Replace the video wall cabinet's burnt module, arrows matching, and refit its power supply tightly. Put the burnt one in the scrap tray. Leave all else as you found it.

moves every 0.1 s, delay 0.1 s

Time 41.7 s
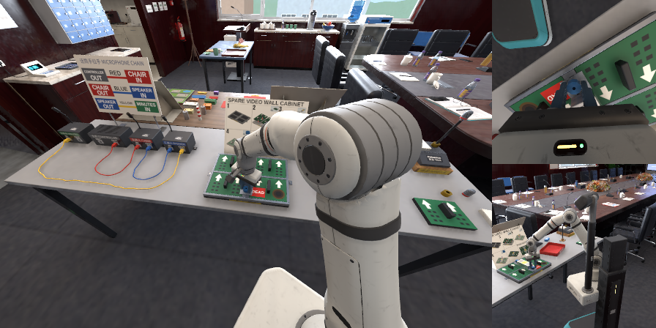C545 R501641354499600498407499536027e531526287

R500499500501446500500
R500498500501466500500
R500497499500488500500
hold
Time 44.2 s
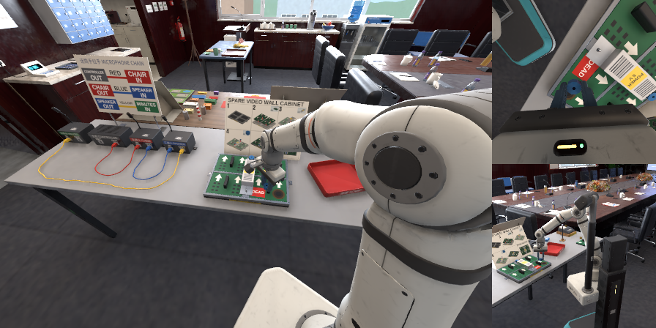C545 R524630348498600500452500588027e543518275

R544500489500551499500
R544500490500552499500
R542500490500552500500
R538505490500552500500
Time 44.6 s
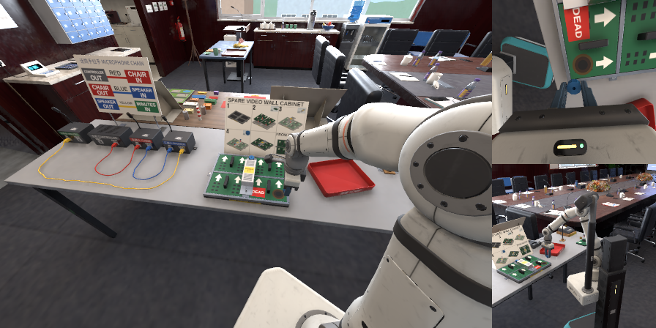C545 R543630344499600500528500596027e549516270

R533511492500551499500
R522522495500551499500
R512531498500550500500
R504533499500543500500
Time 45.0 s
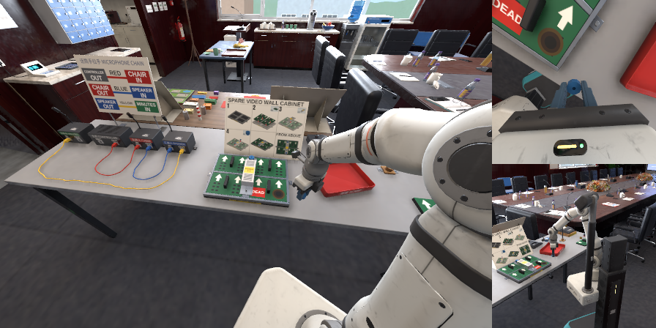C545 R557635341500600500587500548027e553516271

R501528500501534500500
R499518499501522500500
R500509499500512500500
R500503500500505500500
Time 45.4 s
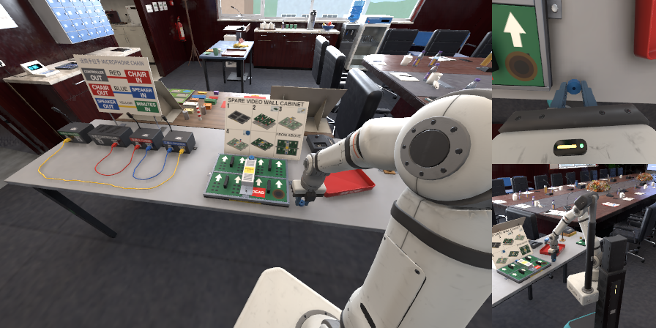C545 R558647340500600500600500499027e554519279

hold
hold
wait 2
R500504500
R499507500
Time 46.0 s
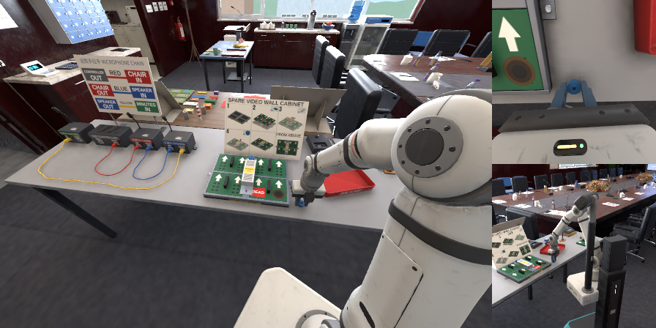C545 R558648340500600500600500494027e554520280

R499507500501500500500
R500504500501500500513
R500503500
hold
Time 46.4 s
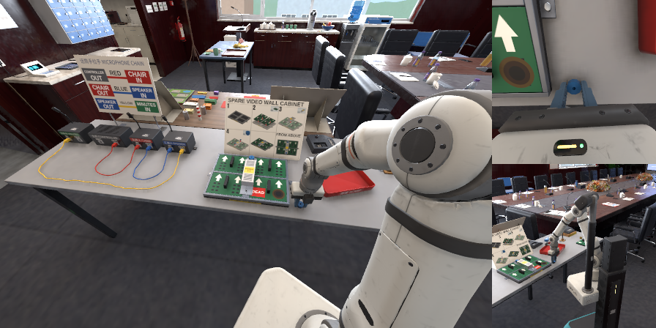C545 R558650340500600500600500494027e554520281

hold
hold
hold
hold
hold
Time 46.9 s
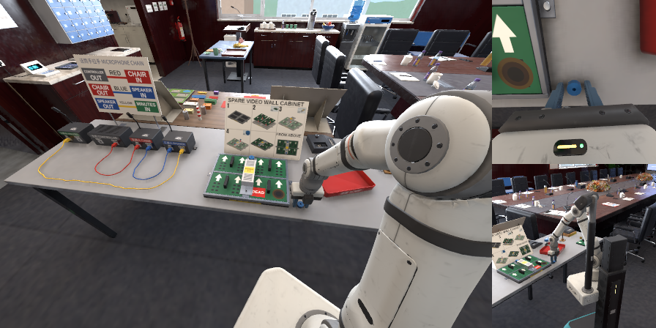C545 R558651340500600500600500494040e554521282

hold
hold
R500489500500507500500
R500478500500516500500
R499465501500525500500
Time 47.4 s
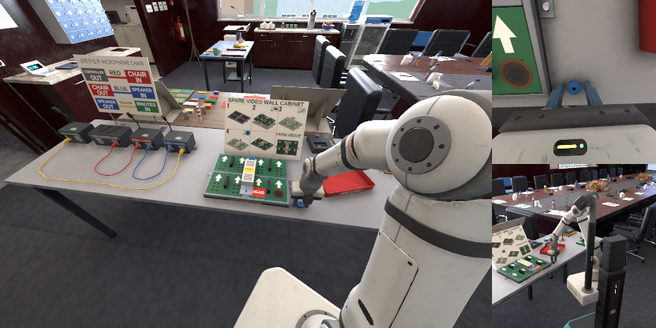C545 R558649340500600500600500490040e554520280

R497459504500534500492
R488464515500540500500
R478475527500543501500
R472488537500542501500
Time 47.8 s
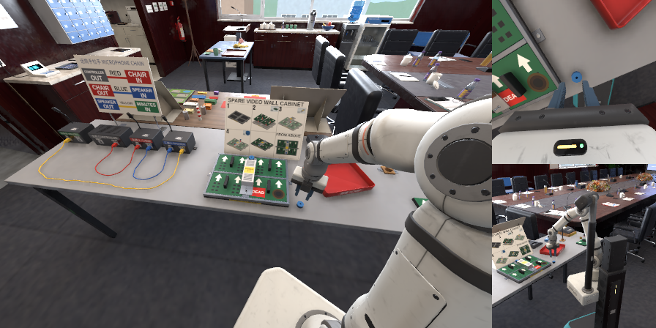C545 R555634344500600500584500445032e553516272

R469497539500539500500
R468501540500537500500
R468501540500537501500
R469500540501537501500
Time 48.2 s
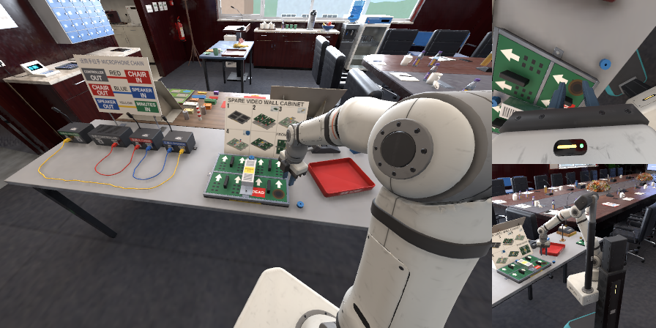C545 R542631360501600499538499408032e548521283

R468500540501537500500
R468500540501537500500
R468501540501538501500
R469501540501538501500
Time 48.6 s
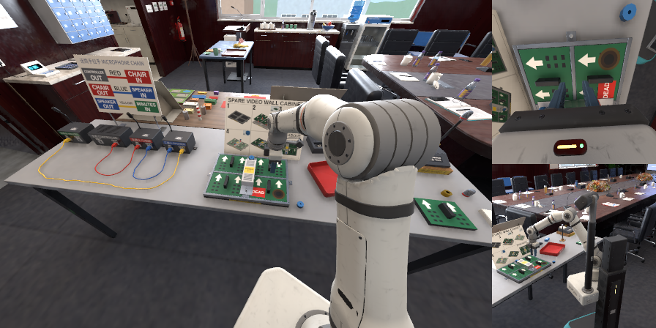C545 R529631377500600499484499401032e542530297

R469500540500537501500
R469500538500535500500
R472501535501533500500
R478502527501527500500
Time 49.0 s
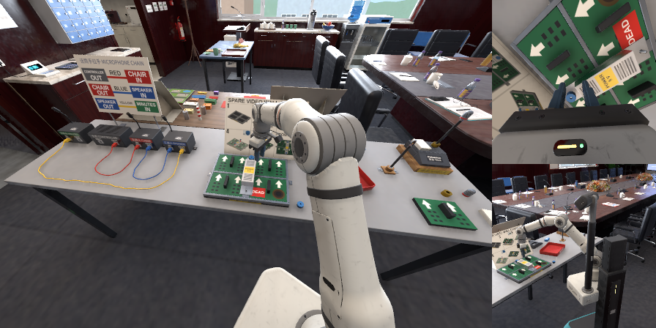C545 R513631396499600498430498429032e533546313

R485503519500521500500
R492505510500513501500
R497505503501507501500
R500502500501503500500
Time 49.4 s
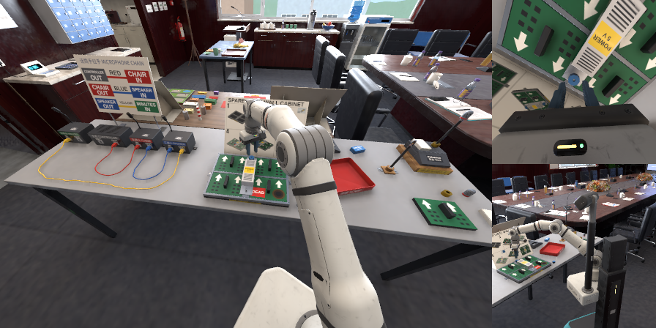C545 R508632403499600498414498450032e531553317

hold
hold
R501500500
hold
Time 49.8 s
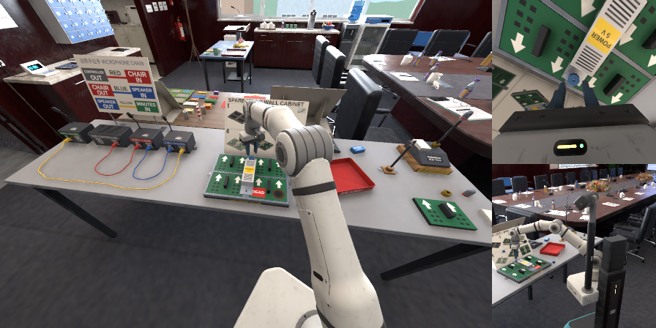C545 R507633403499600498412498452032e531553317

R500500500
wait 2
R499502500
R499505501
R499510501
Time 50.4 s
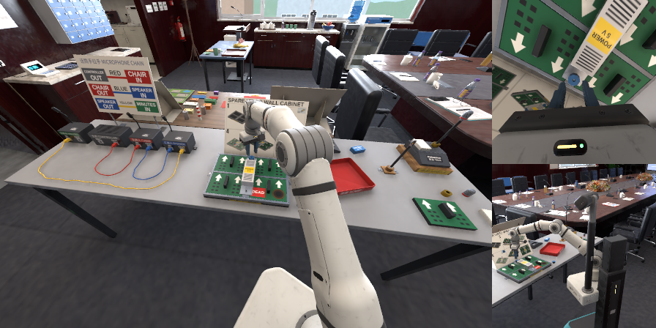C545 R507633403499600498412498452032e531553317

R500515500
R500517499
R500515500
R500511500
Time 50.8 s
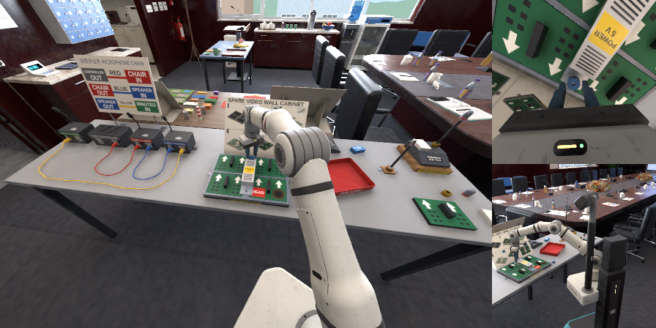C545 R507640403499600498412498452032e530555319

R500507500
hold
hold
R500500500501500501468
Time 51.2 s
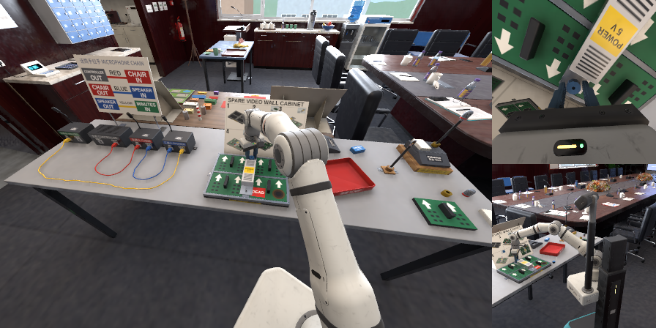C545 R507643404499600498412498452032e530556319

hold
R500499499500500500500
hold
hold
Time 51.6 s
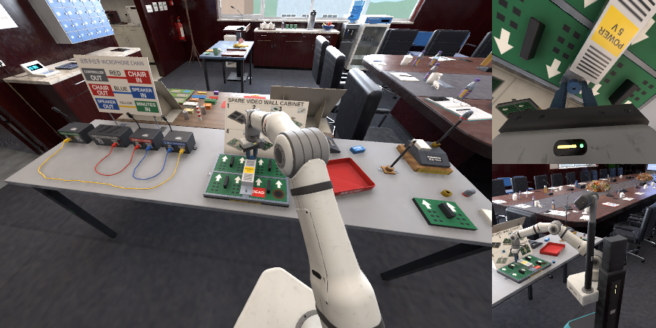C545 R507643404498600499412498452027e530555319

hold
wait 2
R499499499500475500500
R499499499500450500500
R499499499500441500500
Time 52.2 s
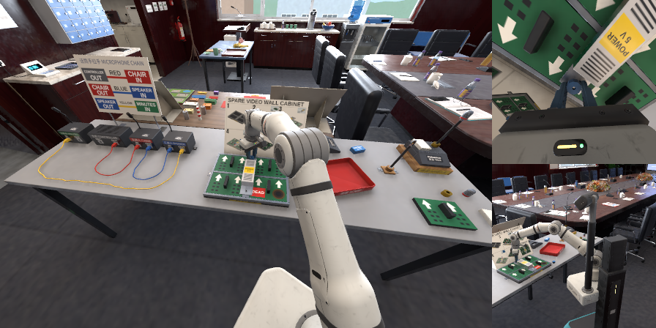C545 R507643403498600499435498424027e530555319

R500499499500441500500
R500499500500441500500
R500499500500441500500
R500499500501441500500
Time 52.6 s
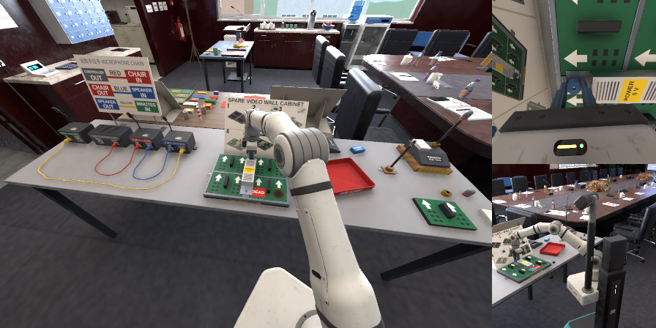C545 R507643403498600498518499402027e530555319

R500499501501441500500
R500499501501441500500
R500499501501440500500
R500499501501440500500
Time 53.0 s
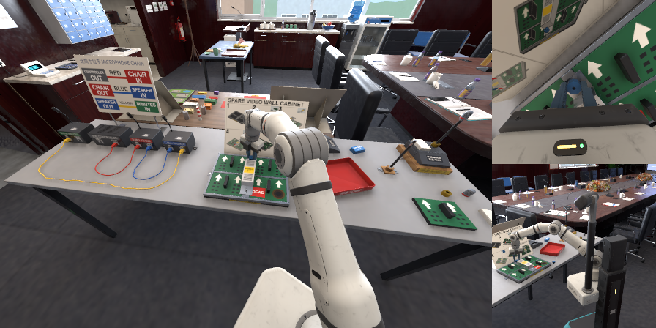C545 R507643403499600498582500443027e530555319

R499499502501441501500
R499499502501441501500
R499499502501441501500
R498499502501441501500
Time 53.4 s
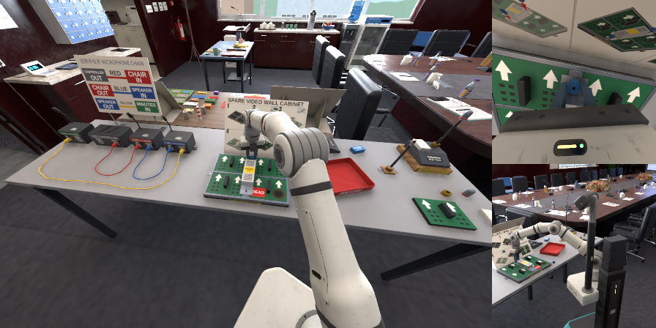C545 R508643403499600499596501528026e530555319

R498499502501441501500
R498499502500441501500
R498499501500441501500
R497499501500440501500
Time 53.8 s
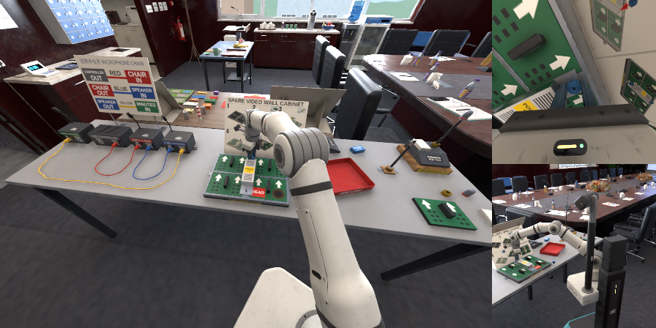C545 R508642403499600499529501596026e530555319

R497499501500440501500
R497499501500441501500
R497499500500441501500
R497499500500441501500
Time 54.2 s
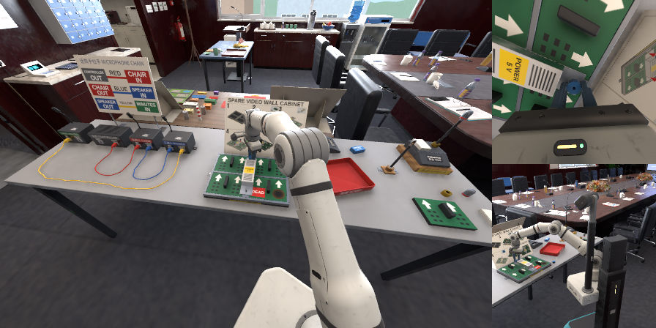C545 R508642403499600499443500582026e530555319

R497499500500441501500
R498499499500441501500
R498499499500445501510
R498499499500465500505
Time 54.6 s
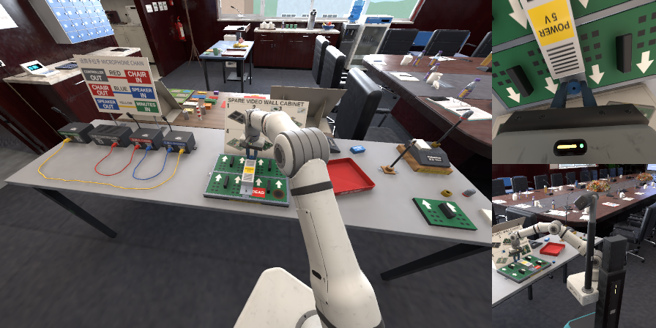C545 R508642404499600499402499520026e530555319

R498499499500487500500
hold
R500500500499504501500
R500500500500525501500
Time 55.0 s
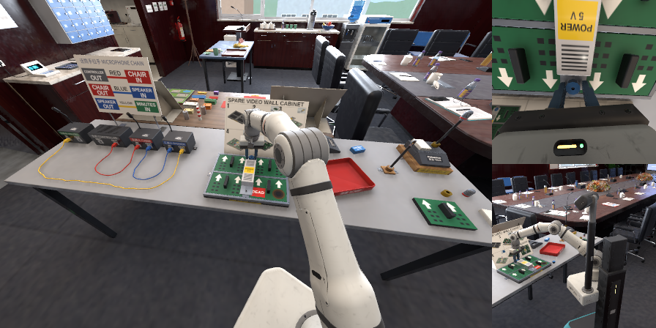C545 R507642403498600499400498501032e530555319

R500500500500548500500
R500499500500558500500
R500500500500559500500
R500500499499559500500
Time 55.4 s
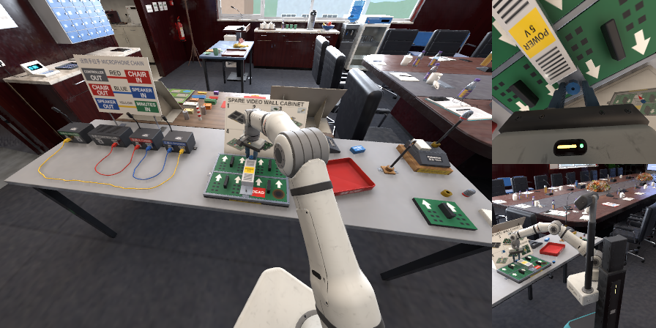C545 R507642404498600499423499563032e530555319

R500500499499559500500
R500500500500559500500
R500500500500559500500
R500499500500560500500
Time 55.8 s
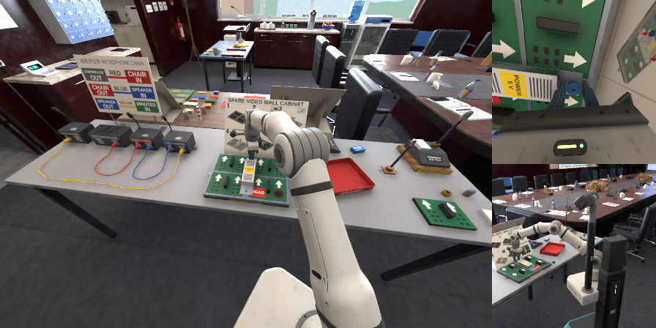C545 R507642403498600499512501599031e530555319

R500500500500560500500
R500500500500559500500
R500500500499559500500
R500500500499559500500
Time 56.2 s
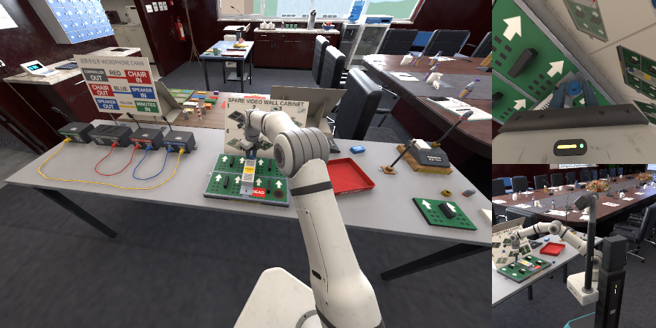C545 R507642404499600499585502553031e530555319

R500500500500559500500
R500499500500559500500
R500499500500560500500
R500500500500560500500
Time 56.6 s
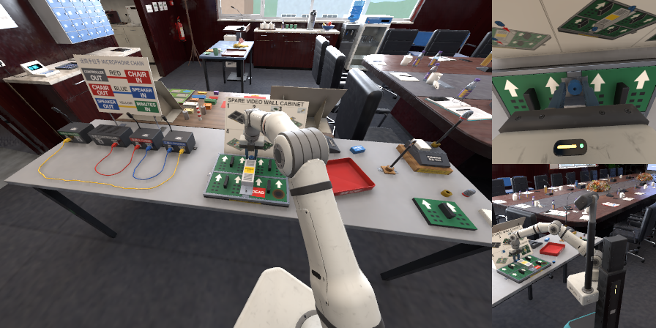C545 R507642404499600499594501467031e530555319

R500500499500559500500
R500500499500559500500
R500499500500559500500
R500499500500559501500
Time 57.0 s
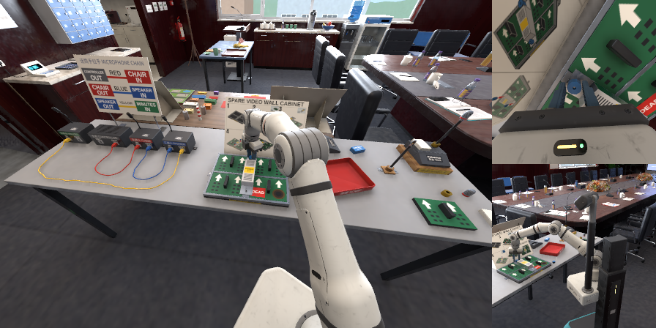C545 R507642403499600499534499406031e530555319

R500500500500559501500
R500500500500560500500
R500500500500560500500
R500500500500559500500
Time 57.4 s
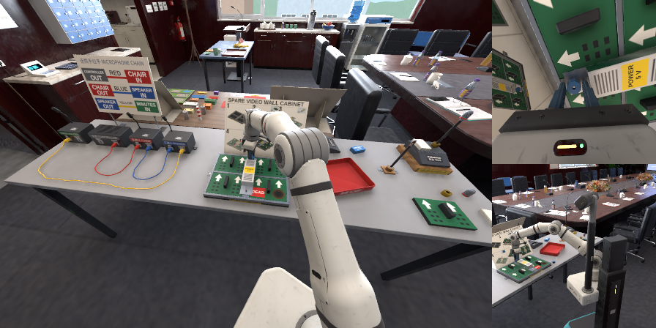C545 R507642403498600499457498410031e530555319

R500499500500555500469
R500500500500534500500
R500500500500512500500
hold
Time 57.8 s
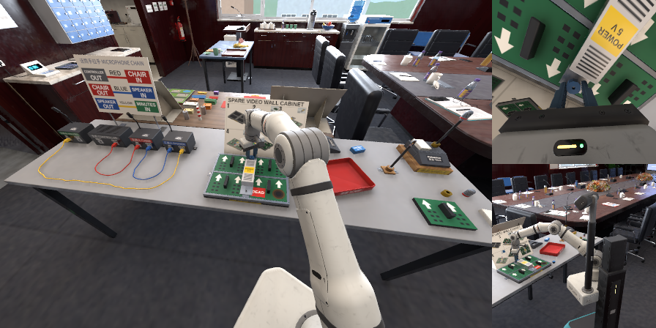C545 R507642404498600499412498453027e530555319

hold
hold
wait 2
R500500499500475500500
R500500499500450500500
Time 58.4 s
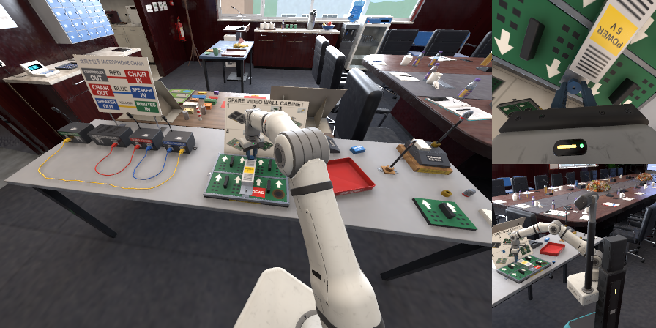C545 R507642404498600499419498441026e530555319

R500500499500441500500
R500500499500441500500
R500500500500441500500
R501500500500441500500
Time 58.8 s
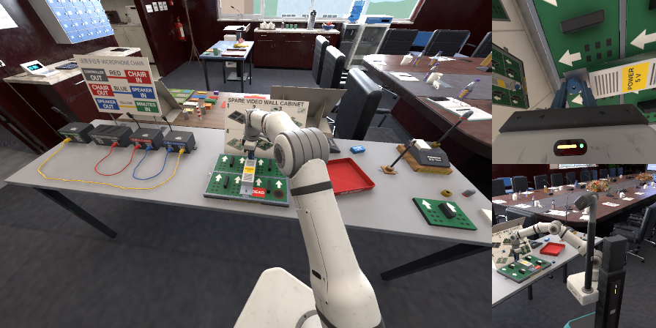C545 R507642403498600499484498401026e530555319

R501500500501441500500
R501500501501441500500
R500500501501440500500
R500500501501440500500
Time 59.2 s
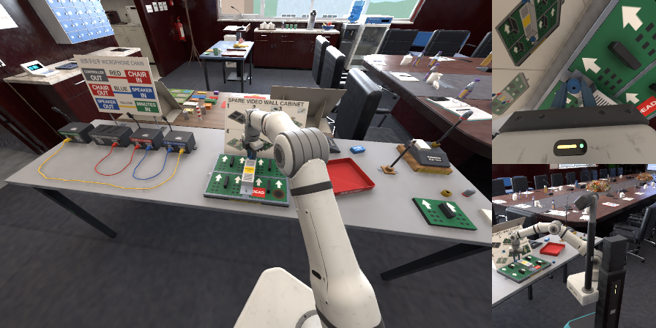C545 R507642403498600498566500425026e530555319

R500500502501441500500
R500500502501441500500
R499500502501441501500
R499500502501440501500
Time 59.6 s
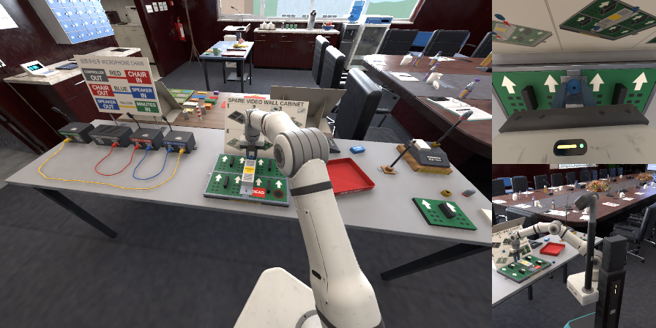C545 R507642403499600498600501505026e530555319

R499500502501440501500
R498500502501441501500
R498500502501441501500
R498500502501441501500
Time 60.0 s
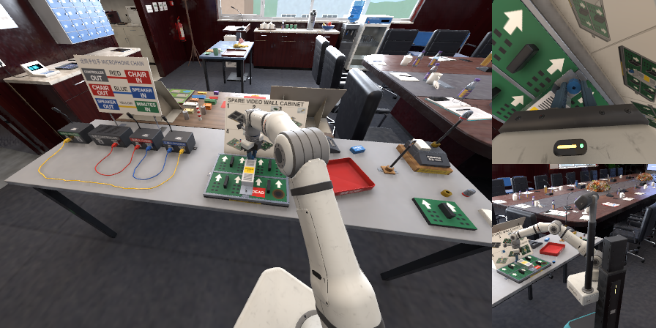C545 R508642403499600499549502587026e530555319

R497500501500441501500
R497500501500440501500
R497500501500440501500
R497500500500441501500
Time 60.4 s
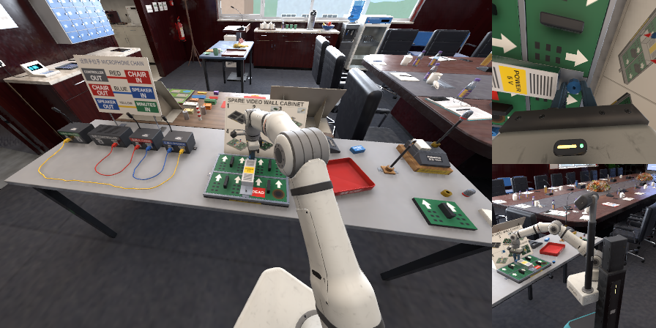C545 R508642404499600499463501593026e530555319

R497500500500441501500
R497500499500440501500
R498500499500440501500
R498500499500445501510
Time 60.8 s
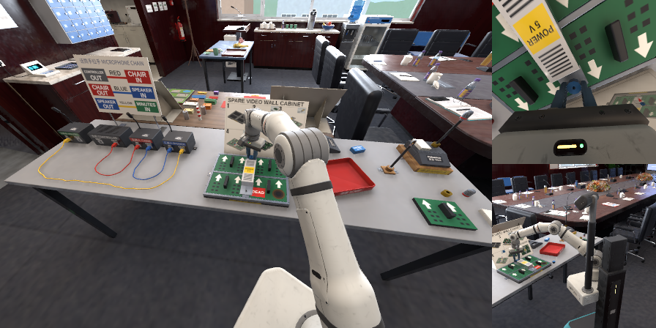C545 R508642404499600499404500529026e530555319

R498500499500466501506
R499500499500487501500
hold
R500499500500505500500
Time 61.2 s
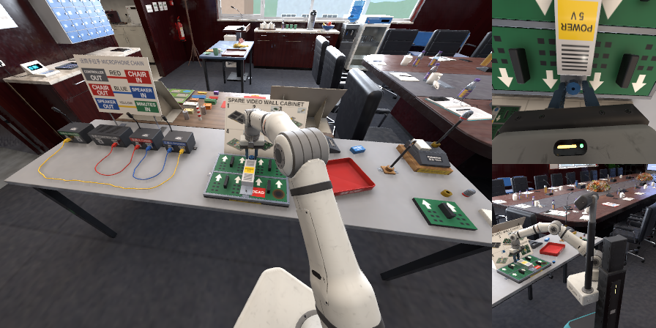C545 R507642403498600499400498498032e530555319

R500499500500526500500
R500500500500547500500
R500500500500557500500
R500500500500559500500
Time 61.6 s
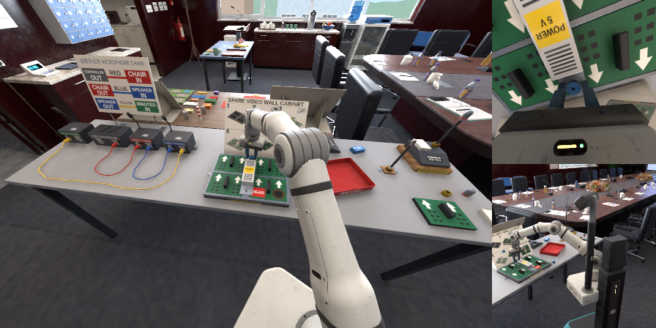C545 R507642403498600499410499545032e530555319

R500499500500559500500
R500499500500559500500
R500500500500559500500
R500500500500560500500
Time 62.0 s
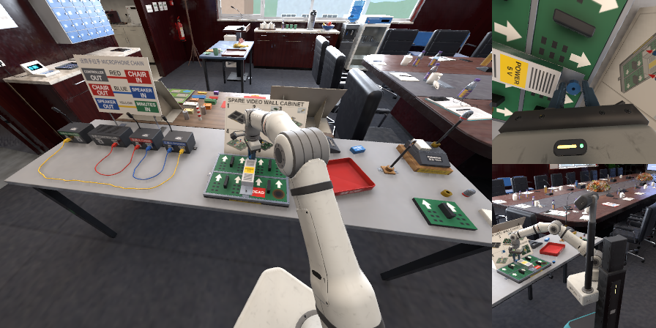C545 R507642404498600499478500598032e530555319

R500500499500560500500
R500500499499559500500
R500500500499559500500
R500500500500559500500
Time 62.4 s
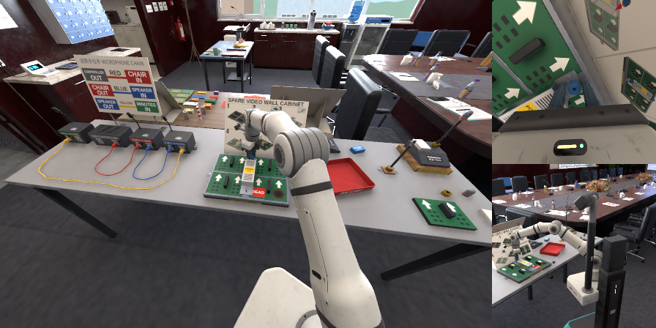C545 R507642403499600499563502578032e530555319

R500499500500559500500
R500499500500559500500
R500500500500560500500
R500500500500560500500
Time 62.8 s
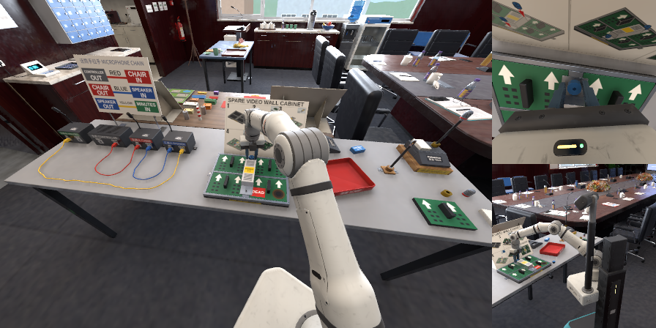C545 R507642403499600499599501489032e530555319

R500500500500559500500
R500500500500559500500
R500500500500559500500
R500499500500559501500
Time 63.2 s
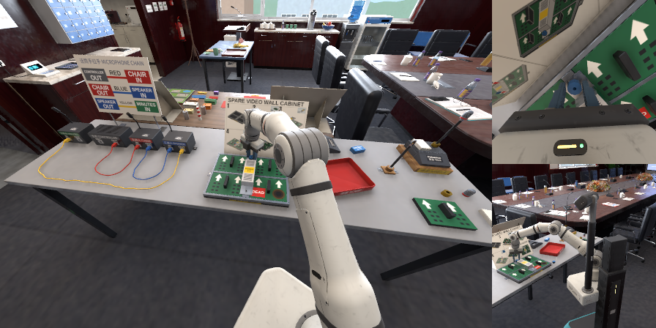C545 R507642404499600499554499416032e530555319

R500500500500559501500
R500500499500560500500
R499500499500560500500
R500499500500559500500
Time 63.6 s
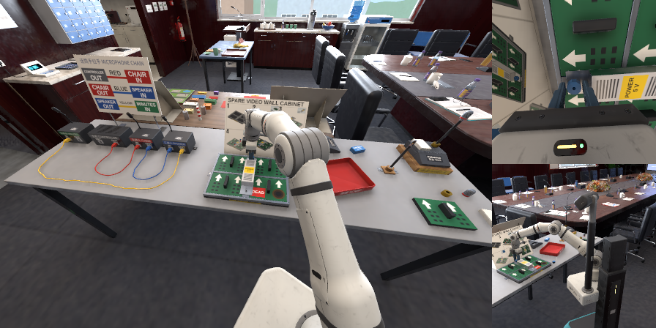C545 R507642403498600499468498405032e530555319

R500499500500559500500
R500500500499555500468
R500500500500534500500
R500500500500512500500
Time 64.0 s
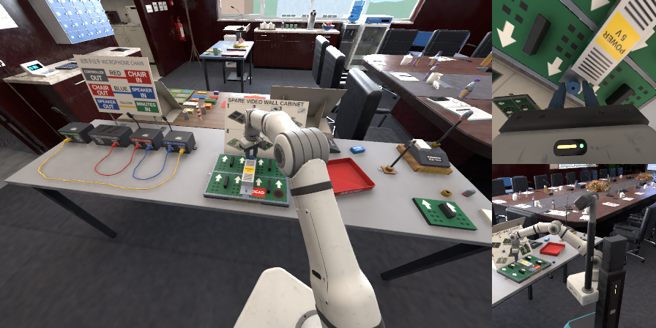C545 R507642403498600499413498451030e530555319

R500499500500502500500
hold
hold
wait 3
R499499499500475500500
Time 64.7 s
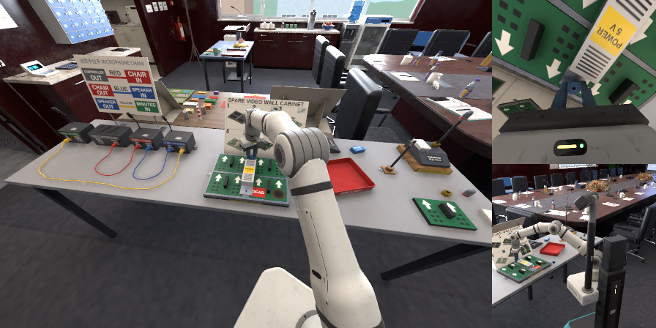C545 R507642404498600499412498453025e530555319

R499499499500450500500
R500499500500441500500
R500499500501441500500
R500499500501441500500
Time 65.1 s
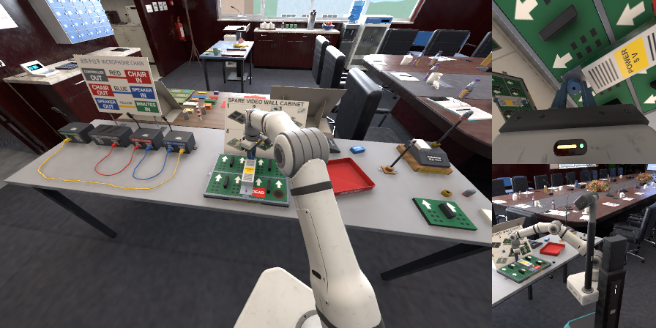C545 R507642403498600498463498407025e530555319

R500499500501441500500
R500499500501441500500
R500499501501441500500
R500499501501440500500
